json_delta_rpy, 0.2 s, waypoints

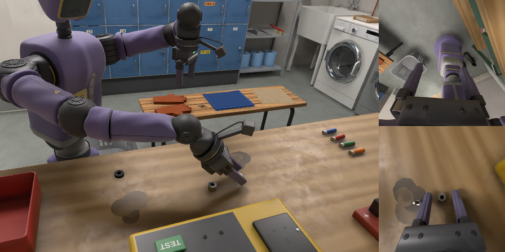R 615 -58 19, 63 37 -68, 50 -86 0, 37. L 372 142 130, 0 0 -100, 0 -100 0, 68. Camera 699 -567 452, -33 78 -53, 90 43 6

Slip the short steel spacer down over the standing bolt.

{"right": {"position": {"x": 0.5, "y": -0.3, "z": -1.0}}, "left": {"position": {"x": 0.1, "y": 0.2, "z": -0.1}, "rotation": {"roll": 0.0, "pitch": -0.1, "yaw": 0.0}}}
